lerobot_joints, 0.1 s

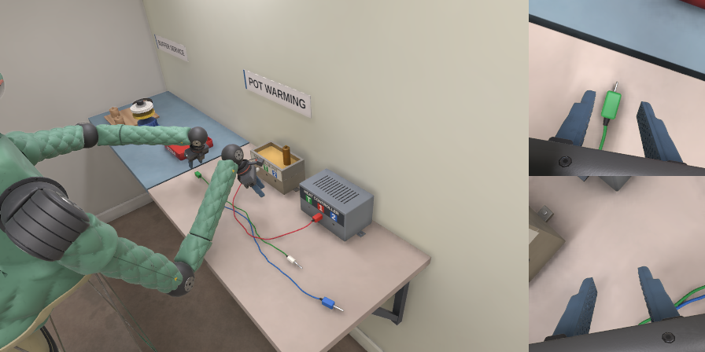R joints 24 -5 -14 99 -23 -107 52, 823 -135 1030, 32 -32 -89, -72 -69 -1, 46. L joints 61 41 -77 93 -131 103 -47, 818 314 1000, 5 45 -89, 100 -10 0, 46. Torso joints 905. Camera 6 -1039 1967, 56 60 -58, 67 -73 -10
{"right_j1.pos": 24.2, "right_j2.pos": -4.8, "right_j3.pos": -13.8, "right_j4.pos": 98.8, "right_j5.pos": -22.5, "right_j6.pos": -107.4, "right_j7.pos": 51.6, "right_grip.pos": 42, "left_j1.pos": 61.5, "left_j2.pos": 41.5, "left_j3.pos": -77.2, "left_j4.pos": 92.6, "left_j5.pos": -131.3, "left_j6.pos": 102.7, "left_j7.pos": -46.9, "left_grip.pos": 42, "t1.pos": 905.5}

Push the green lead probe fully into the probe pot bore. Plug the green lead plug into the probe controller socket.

{"right_j1.pos": 22.0, "right_j2.pos": -3.9, "right_j3.pos": -10.6, "right_j4.pos": 101.9, "right_j5.pos": -25.0, "right_j6.pos": -110.5, "right_j7.pos": 55.3, "right_grip.pos": 42, "left_j1.pos": 61.4, "left_j2.pos": 41.0, "left_j3.pos": -77.3, "left_j4.pos": 92.3, "left_j5.pos": -131.4, "left_j6.pos": 102.7, "left_j7.pos": -46.8, "left_grip.pos": 42, "t1.pos": 905.6}
